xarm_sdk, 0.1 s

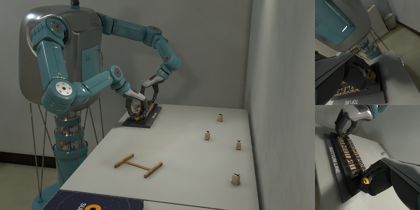R 384 -109 47, -1 3 -100, 86 52 1, 18, tips 18 29 124, 24 62 125, 7 63 126. L 387 112 46, -3 -1 -100, 93 37 -3, 18, tips 16 -30 124, 24 -66 126, 6 -60 124. Base. Camera 762 -1433 564, -20 93 -32, 98 21 0
right.set_servo_cartesian([383.5, -108.6, 47.2, 179.4, -1.8, 121.1])
right.set_gripper_position(162)
right.move_thumb(18.3, 29.5, 124.1)
right.move_index(23.9, 62.0, 125.5)
right.move_middle(6.5, 63.5, 125.6)
left.set_servo_cartesian([386.8, 111.9, 45.9, -178.4, -0.3, 111.6])
left.set_gripper_position(156)
left.move_thumb(16.2, -30.4, 124.4)
left.move_index(23.8, -65.6, 125.9)
left.move_middle(5.9, -60.5, 124.2)
base.move(0.0, 0.0, 0.0)

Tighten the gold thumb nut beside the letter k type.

right.set_servo_cartesian([385.6, -112.4, 44.2, 179.5, -1.3, 91.6])
right.set_gripper_position(30)
right.move_thumb(16.3, 43.5, 120.1)
right.move_index(22.5, 53.2, 122.4)
right.move_middle(5.5, 54.5, 122.6)
left.set_servo_cartesian([385.8, 113.2, 43.9, -178.8, -1.3, 82.1])
left.set_gripper_position(23)
left.move_thumb(15.7, -44.3, 120.4)
left.move_index(22.1, -53.5, 122.4)
left.move_middle(6.0, -58.6, 123.5)
base.move(-0.1, 0.2, 0.0)
